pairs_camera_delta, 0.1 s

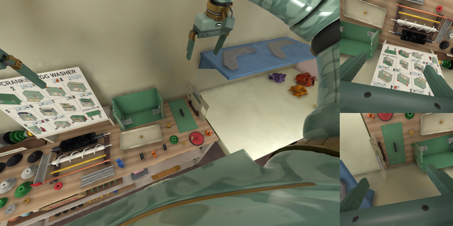R 129 -232 440, -6 47 88, -94 27 -21, 110. L -435 -69 320, -5 47 88, -94 28 -20, 110. Base. Head -20 52. Camera 770, 0 -61 -79

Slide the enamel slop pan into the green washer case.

R: position x=+0 y=+11 z=+16 | L: position x=+0 y=+12 z=+17 rotation rx=+0.0 ry=+0.0 rz=+0.0 | base forward=+0 left=+0 turn_left=+0.0
